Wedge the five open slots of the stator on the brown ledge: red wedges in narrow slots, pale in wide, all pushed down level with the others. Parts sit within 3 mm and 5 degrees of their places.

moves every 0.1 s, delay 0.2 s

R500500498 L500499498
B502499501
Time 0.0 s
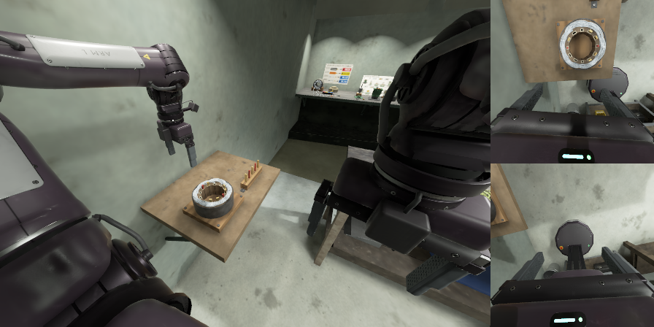C534 R536558277500600500579500439110e571486203 L445576365500600500579500439110e416500295

B506496503
R501499499 L501499499 B512491507
B518487510
B524483513
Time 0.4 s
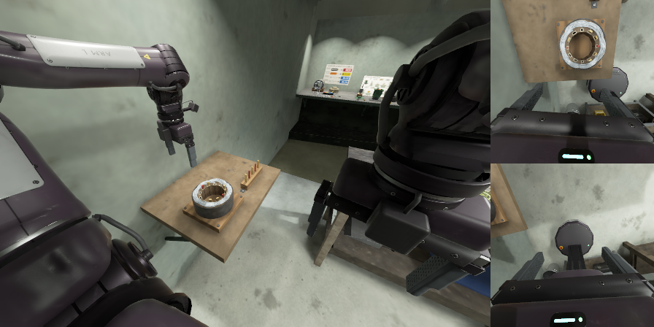C534 R536557277500600500579500439110e572486204 L446576365500600500579500439110e418500295

B529480516
B534476520
B539473522
B543470524
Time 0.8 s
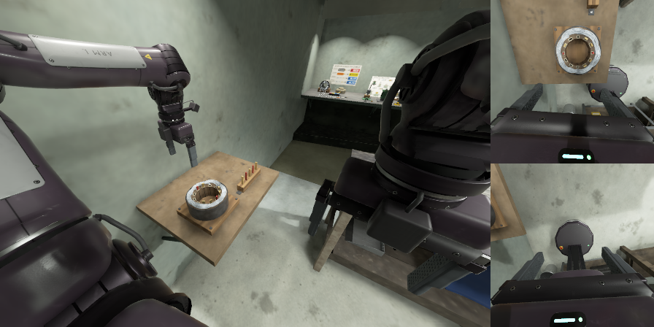C534 R536557277500600500579500439110e571486204 L445576365500600500579500439110e417500295

B547468526
B550466528
B553464530
B555462531
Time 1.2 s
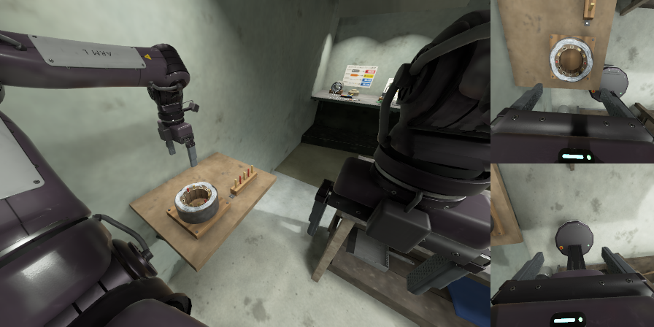C534 R536557277500600500579500439110e571486204 L445576365500600500579500439110e417500295

B556462532
B557461532
B557461532
B557461532
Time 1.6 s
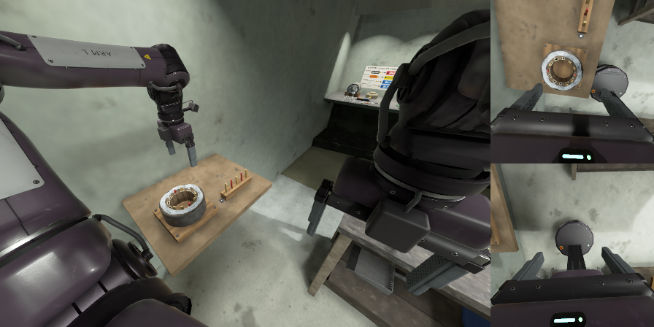C534 R536557277500600500579500439110e570486204 L445576365500600500579500439110e416500295

B556462531
B554463530
B552465529
B549467528
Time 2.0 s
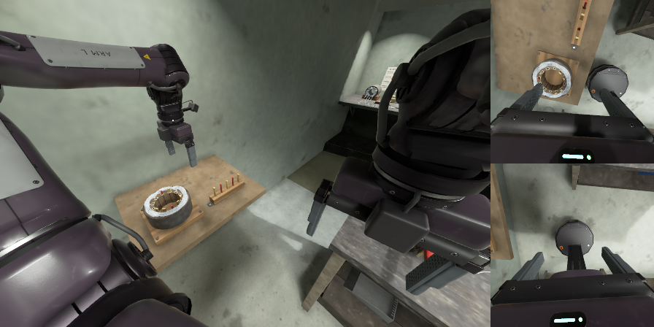C534 R536557277500600500579500439110e570486204 L445576365500600500579500439110e416500295

B545469526
B541471523
B537474521
B532478518
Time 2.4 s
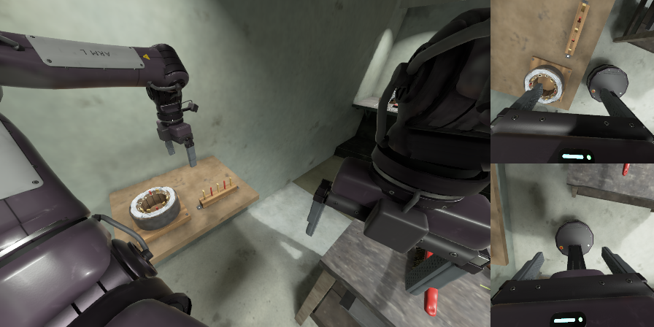C534 R535557277500600500579500439110e570486203 L445576365500600500579500439110e415500295

B526482515
B521485512
B515489509
B509493505
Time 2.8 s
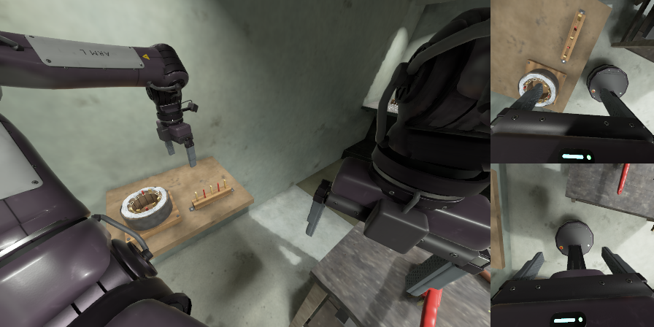C534 R535557277500600500579500439110e570486203 L444576365500600500579500439110e415500294

hold
hold
hold
hold
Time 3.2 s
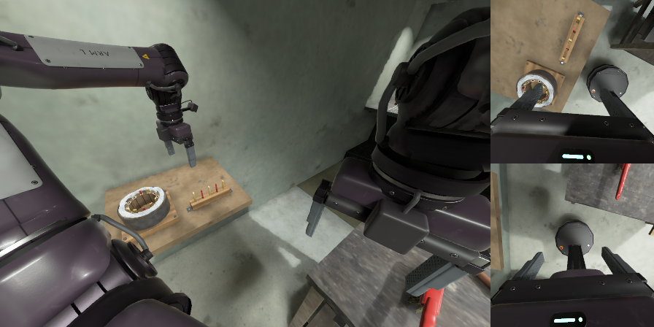C534 R535557277500600500579500439110e570486203 L444576365500600500579500439110e415500295

hold
hold
hold
hold
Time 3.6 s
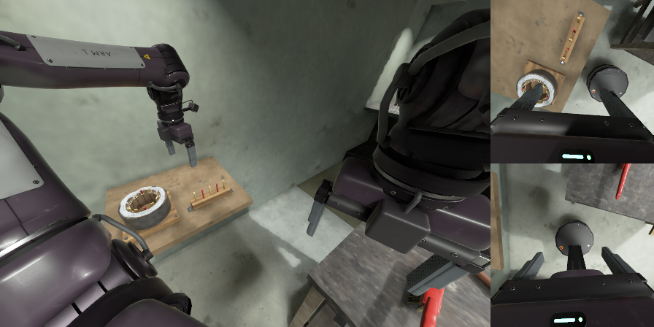C534 R536557277500600500579500439110e570486203 L445576365500600500579500439110e416500295

hold
L499505500500501500460
L499513502500503500460
L498524505500506500460
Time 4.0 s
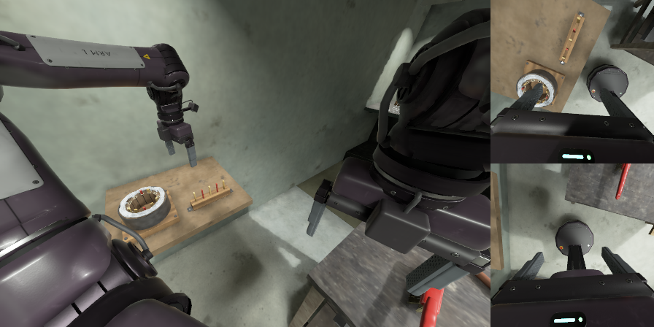C534 R536557277500600500579500439110e570486204 L445576365500600500579500438110e416501295

L496535509500509500500
L495543511501511500460
L495547512501511500460
L495548512501511500460
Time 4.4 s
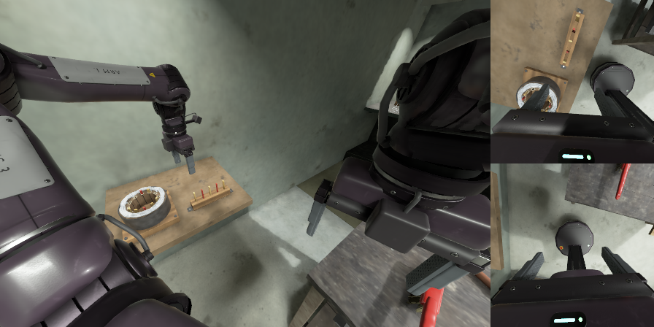C534 R536557277500600500579500439110e570486203 L443591370500600499570500429072e414506301

L495547511501511500470
L496543508501509500500e503516519
L498538506501506500500
L499531503501504500500
